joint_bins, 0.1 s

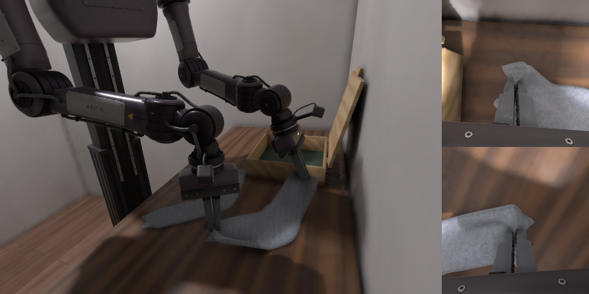R joints 12 0 -29 71 3 -80 66, 493 -77 80, 9 -8 -99, -65 -76 0, 3. L joints 8 2 -13 76 13 -62 15, 563 198 95, 38 9 -92, 25 -97 1, 3. Torso joints 945. Base. Camera 773 -336 403, -64 68 -37, 75 66 -8

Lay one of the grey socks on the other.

121 130 130 145 126 117 125 0 118 131 126 147 133 115 129 3 128 128 128 128
